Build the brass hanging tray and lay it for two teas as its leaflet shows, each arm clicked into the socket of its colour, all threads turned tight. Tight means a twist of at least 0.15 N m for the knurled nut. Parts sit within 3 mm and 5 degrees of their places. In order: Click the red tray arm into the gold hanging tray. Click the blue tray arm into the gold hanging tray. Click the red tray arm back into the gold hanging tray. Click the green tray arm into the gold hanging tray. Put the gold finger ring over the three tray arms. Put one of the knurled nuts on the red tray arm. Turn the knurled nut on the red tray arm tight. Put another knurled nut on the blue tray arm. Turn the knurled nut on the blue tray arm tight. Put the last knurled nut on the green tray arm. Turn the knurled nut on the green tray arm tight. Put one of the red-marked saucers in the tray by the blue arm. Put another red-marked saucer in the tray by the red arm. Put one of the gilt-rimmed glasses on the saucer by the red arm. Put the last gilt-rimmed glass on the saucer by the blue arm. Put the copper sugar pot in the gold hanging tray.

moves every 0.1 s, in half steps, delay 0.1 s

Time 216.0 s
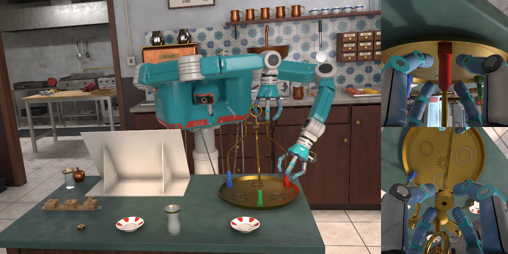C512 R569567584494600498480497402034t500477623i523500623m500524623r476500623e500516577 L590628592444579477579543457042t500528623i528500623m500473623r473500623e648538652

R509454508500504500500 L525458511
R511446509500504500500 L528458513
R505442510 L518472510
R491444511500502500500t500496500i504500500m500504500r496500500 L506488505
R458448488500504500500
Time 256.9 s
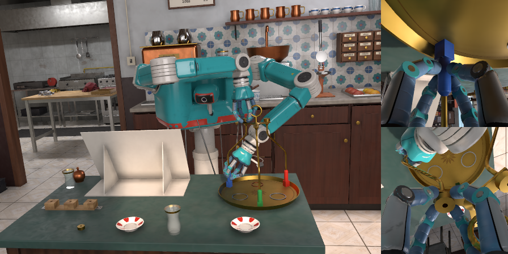C512 R549568587509599493530491405023t500481623i518500623m500518623r482500624e476516564 L532630598440579491565543437012t500513622i515500622m500488623r488500623e619543622

R500498500508600494500t500507497i488500494m500488494r513500494 Lt502485492i467498474m505532474r531498474
R500498500509604492500t500509495i486500493m500487493r515500492 Lt502485492i467498474m505532474r531498474
R502498501507572495500t500506497i490500495m500492496r512500494 Lt502485492i467498474m505532474r531498474
R500496500503530497500r511500495 Lt502485492i467498474m505532474r531498474
Lt502485492i467498474m505532474r531498474
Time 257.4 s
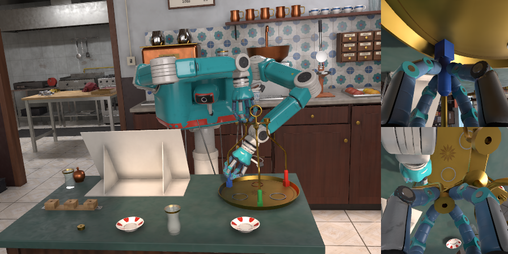C512 R549568587508599493456497410020t500483622i517500622m500516622r484500622e477516564 L532630598440579491565543437011t500513622i515500622m500488623r488500623e619543622

Rt500507497i489500495m500491496r511500495 Lt502485492i467498474m505532474r531498474
Rr512500495 Lt502485492i467498474m505532474r531498474
Rr512500494 Lt502485492i467498474m505532474r531498474
Ri488500494r513500494 Lt502485492i467498474m505532474r531498474
Rt500508496m500490495 Lt502485492i467498474m505532474r531498474
Lt502485492i467498474m505532474r531498474
Ri487499494r513499493 Lt502485492i467498474m505532474r531498474
Ri487499494m500489495r514499493 Lt502485492i467498474m505532474r531498474
Rt500509496r514499493 Lt502485492i467498474m505532474r531498474
Rt500505497i492500496m500493497r509500496 Lt502485492i467498474m505532474r531498474
Rt500501500i499500500m500499500r501500500 Lt502485492i467498474m505532474r531498474
R500494500499482502500t500499500i501500500m500501500r499500500 Lt502485492i467498474m505532474r531498474
R500496500495442503500t500498500i502500500m500503500r498500500 Lt502485492i467498474m505532474r531498474
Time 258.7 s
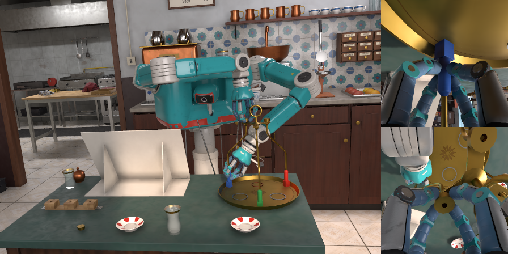C512 R549568587509599493455497411021t500482623i518500623m500517622r483500623e476516564 L532630598440579491565543437011t500513622i515500622m500488623r488500623e619543622

R500498500492410506500t500497500i503500500r498500500 Lt502485492i467498474m506532474r531498474
R500498500491396508500t500498500 Lt502485492i467498474m506532474r531498474
R500498500492410506500t500504500i497500500m500498501r503500500 Lt502485492i467498474m506532474r531498474
R500498500496450505500t500504500i496500500 Lt502485492i467498474m506532475r531498475
R499498502500502500500t500502500 Lt502485492i467498474m506532475r531498475
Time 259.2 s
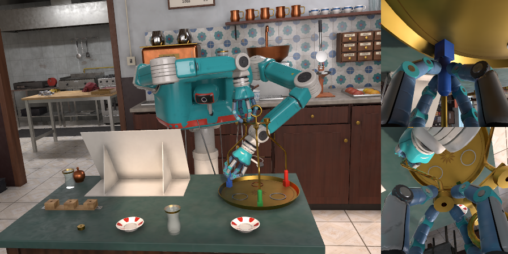C512 R549568586509599492529490405024t500481623i519500623m500518622r482500623e476516564 L532630598440579491565543437011t500513622i515500622m500488623r488500623e619543622

R500498500504556495500t500502499i497500499m500498499r504500498 Lt502485492i467498474m506532475r531498475
R500498500508590494500t500505497i492500496m500493496r509500495 Lt502485492i467498474m506532474r531498474
R500498500509604492500t500509495i487500493m500488493r515500492 Lt502485492i467498474m506532474r531498474
R500498500508592494500t500506497i492500496m500493496r509500496 Lt502485492i467498474m506532475r531498475
R500498500504550495500t500500501i499500500m500500501r500500501 Lt502485492i467498474m506532475r531498475
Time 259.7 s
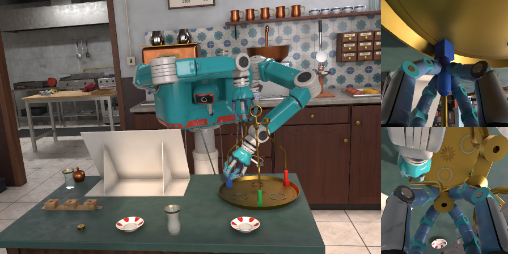C512 R549568586509599492467496406020t500482622i517500622m500515621r484500622e477516564 L532630598440579491565543437011t500513622i515500622m500488623r488500623e619543622

R502496501500498500500t500498501i503500501m500503501r497500501 Lt502485492i467498474m506532475r531498475
R502496501496444505500t500496501i504500501m500504502r496500501 Lt502485492i467498474m506532475r531498475
R500498500492410506500t500496500i504500500m500504500r496500500 Lt502485492i467498474m506532475r531498475
R499500502491396508500t500498500 Lt502485492i467498473m506532474r531498474
R499498502492410506500t500503500i499500500m500499500r502500500 Lt502485492i467498473m506532474r531498474
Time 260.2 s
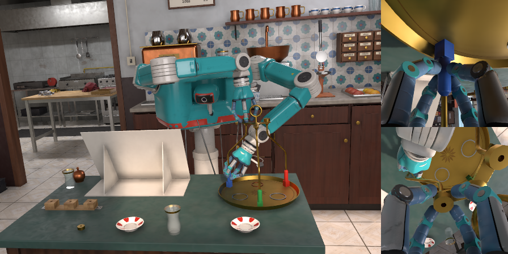C512 R549568586509599492499492400028t500478623i521500623m500519623r479500623e477516564 L532630598440579491565543437011t500513622i515500622m500488623r488500623e619543622

R500498500496450505500t500506498i492500498m500493498r508500497 Lt502485492i467498474m506532475r531498475
R500498500500502500500t500506500i495500500m500496501r505500500 Lt502485492i467498474m506532475r531498475
R499498502504556495500t500502499i499500499m500499500r502500499 Lt502485492i467498474m506532475r531498475
R499498502508590494500t500505498i494500497m500495498r507500497 Lt502485492i467498474m506532475r531498475
R500498500509604492500t500509495i487500493m500488493r513500493 Lt502485492i467498474m506532475r531498475
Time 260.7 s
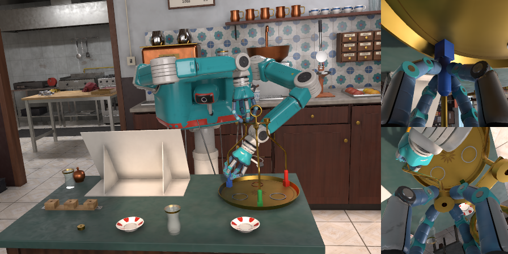C512 R549568587508599492504492400023t500481623i518500623m500517623r482500623e477516564 L532630598440579491565543437011t500513622i515500622m500488623r488500623e619543622

R500498500508590494500t500506497i492500496m500492496r509500496 Lt502485492i467498474m506532475r531498475
R500498500504550495500t500501500i500500501m500500501r501500500 Lt502485492i467498474m506532475r531498475
R500496500500498500500t500498501i503500501m500503501r497500501 Lt502485492i467498474m506532475r531498475
R500496500495446503500t500496501i504500501m500504501r496500501 Lt502485492i467498474m506532475r531498475
R500498500492410506500t500496500i505500500m500505500r495500500 Lt502485492i467498474m506532475r531498475
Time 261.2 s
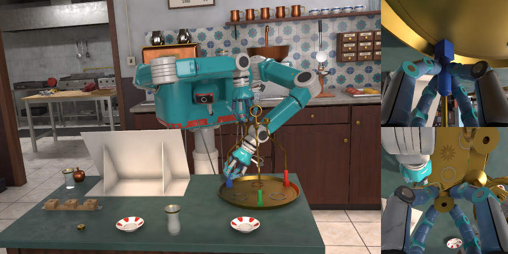C512 R549568586508599493464496407023t500481623i519500623m500517623r482500623e477516564 L532630598440579491565543437011t500513622i515500622m500488623r488500623e619543622

R500498500491394508500i503500500m500505500 Lt502485492i467498474m506532475r531498475
R500498500492408506500t500503499i499500500m500499500r501500500 Lt502485492i467499474m506532475r531498475
R499498502497452503500t500507498i492500498m500493498r508500498 Lt502485492i467499474m506532475r531498475
R499498502500502500500t500505500i495500500m500496500r504500500 Lt502485492i467499474m506532475r531498475
R500498500504556495500i496500501m500496501r504500501 Lt502485492i467499474m506532475r531498475
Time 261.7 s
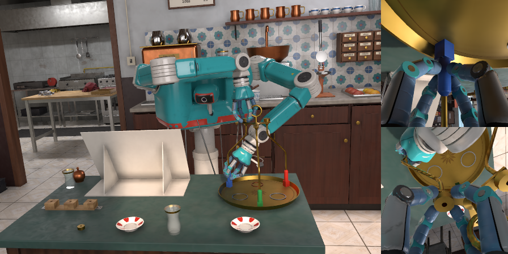C512 R549568587509599493529491405023t500481622i518500622m500518622r482500622e477516563 L532630598440579491565543437011t500513622i515500622m500488623r488500623e619543622

R500498500508590494500t500502499i497500499m500497499r503500499 Lt502485492i467499474m506532475r531498475
R500498500509604492500t500507496i490500495m500491495r510500495 Lt502485492i467499474m506532475r531498475
R500500500508592494500t500505497i493500496m500494496r506500496e497492500 Lt502485492i467499474m506532475r531498475
R500498500504550495500t500501500i499500500m500500501r501500500 Lt502485492i467499474m506532475r531498475
R500496500500498500500t500498501i503500501m500503501r498500501 Lt502485492i467499474m506532475r531498475
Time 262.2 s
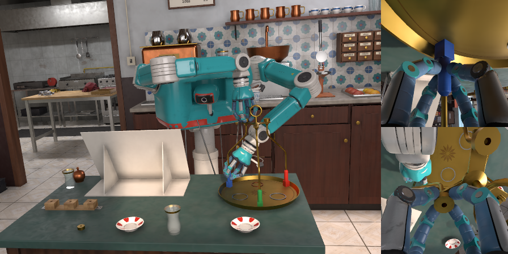C512 R549568586508599493456497410021t500482622i517500623m500516622r483500622e477516564 L532630598440579491565543437011t500513622i515500622m500488623r488500623e619543622

R500496500496444505500t500497501i504500501m500504501r496500501 Lt502485492i467499474m506532475r531499475
R500498500492410506500t500496500i505500500m500505500r495500500 Lt502485492i467499474m506532475r531499475
R500500500491396508500r496500500 Lt502485492i467499474m506532475r531499475
R499498502492410506500t500502500i498500500m500499500r501500500 Lt502485492i467499474m506532475r531499475
R499498502496450505500t500507498i491500497m500493498r508500498 Lt502485492i467499474m506532475r531499475
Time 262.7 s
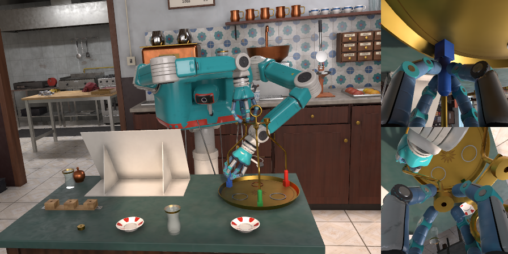C512 R549568586508599492518491402031t500477623i522500623m500521623r478500623e477515564 L532630598440579491565543437011t500513622i515500622m500488623r488500623e619543622

R500498500500502500500t500506500i495500500m500496500r505500500 Lt502485492i467499474m506532475r531499475
R500498500504556495500t500504500i496500500m500496500r504500500 Lt502485492i467499474m506532475r531499475
R500498500508590494500t500503498i495500498m500497498r503500498 Lt502485492i467499474m506532475r531499475
R500500500509604492500t500507496i490500495m500491496r509500495 Lt502485492i467499474m506532475r531499475
R500500500508592494500t500508496i489500494m500491495r510500495 Lt502485492i467499474m506532475r531499475
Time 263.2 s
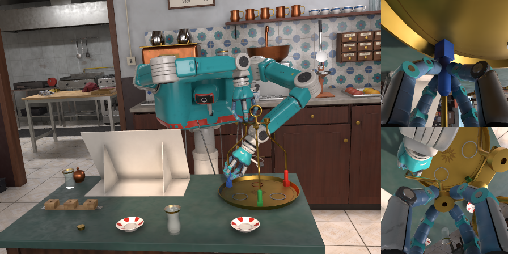C512 R549568587508599493485494401022t500482623i517500623m500517622r482500623e477515564 L532630598440579491565543437011t500513622i515500622m500488623r488500623e619543622

R500498500504552495500r509500496 Lt502485492i467499474m506532475r531499475
Rt500507497i491500496m500493497 Lt502485492i467499474m506532475r531499475
Lt502485492i467499474m506532475r531499475
Lt502485492i467499474m506532475r531499475
Rt500504498i494500497m500496498r505500498 Lt502485492i467499474m506532475r531499475
R500496500500498500500t500501500i499500500m500499500r501500500 Lt502485492i467499474m506532475r531499475
R500496500499482502500t500499500i501500500m500501500r499500500 Lt502485492i467499474m506532475r531499475
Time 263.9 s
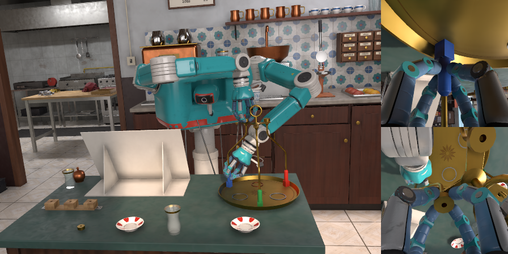C512 R549568587509599492454497411021t500482623i517500622m500516622r483500622e477515564 L532630598440579491565543437011t500513622i515500622m500488623r488500623e619543622

R500498500495444503500t500497500i502500500m500502500r498500500 Lt502485492i467499474m506532475r531499475
R500498500492410506500i503500500m500503500r497500500 Lt502485492i467499474m506532475r531499475
R499498502491396508500 Lt502485492i467499474m506532475r531499475
R499498502492410506500t500505500i497500500m500498501r503500501 Lt502485492i467499474m506532475r531499475
R499498502496450505500t500505500i496500500m500498501r503500501 Lt502485492i467499474m506532475r531499475
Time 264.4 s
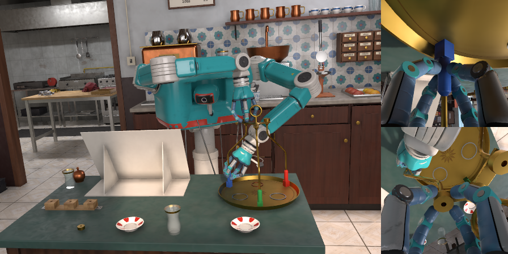C512 R549568586509599492509492401026t500479623i520500623m500519622r480500622e477516564 L532630598440579491565543437011t500513622i515500622m500488623r488500623e619543622

R500498500500502500500m500497501 Lt502485492i467499474m506532475r531499475
R500498500505556497500t500502499i497500499m500498499r502500499 Lt502485492i467499474m506532475r531499475
R500498500508590494500t500506497i491500496m500492496r508500496 Lt502485492i467499474m506532475r531499475
R500498500509604492500t500511494i485500492m500487492r514500492 Lt502485492i467499474m506532475r531499475
R500498500506590492500t500507497i491500496m500492496r509500496 Lt502485492i467499474m506532475r531499475
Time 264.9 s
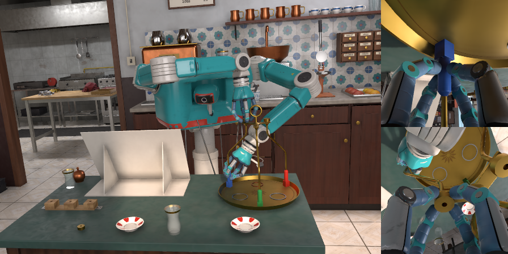C512 R549568587508599493494493400022t500482623i517500623m500517622r482500623e477516564 L532630598440579491565543437011t500513622i515500622m500488623r488500623e619543622

R500498500504550495500t500501500i499500500m500500501r501500500 Lt502485492i467499474m506532475r531499475
R500496500500498500500t500498501i503500501m500503502r497500502 Lt502485492i467499474m506532475r531499475
R500496500496446505500t500496500i504500500m500504501r496500501 Lt502485492i467499474m506531475r531499475
R500498500492410506500t500495500i505500500m500505500r495500500 Lt502485492i467499474m506531475r531499475
R499498502491394508500 Lt502485492i467499474m506532475r530499475
